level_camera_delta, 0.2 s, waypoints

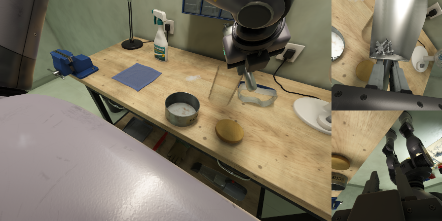R 388 279 72, -49 87 -5, 20 6 -98, 36. L 205 180 311, 43 76 49, 90 -43 -12, 17. Camera 443, 0 74 67, 100 0 0

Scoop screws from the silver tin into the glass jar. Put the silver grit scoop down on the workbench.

R540493469499500500500 L528520490487503496483
